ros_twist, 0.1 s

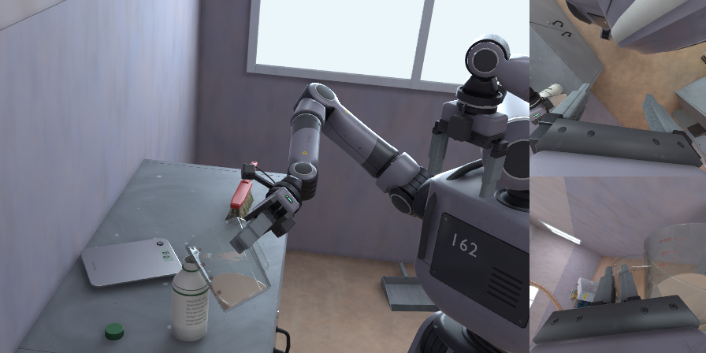R 550 -245 295, 93 29 -22, 5 -70 -72, 14. L 279 -10 453, 0 0 -100, 0 100 0, 94. Camera 1205 535 894, -60 -68 -42, -77 64 8

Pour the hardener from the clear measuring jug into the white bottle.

right_twist: {linear: {x: 0.118, y: -0.022, z: 0.051}, angular: {x: 0.35, y: 0.01, z: -0.57}}
right_gripper: {position: 0.000}
left_twist: {linear: {x: 0.000, y: 0.000, z: 0.000}, angular: {x: 0.00, y: 0.00, z: 0.00}}
left_gripper: {position: 0.094}
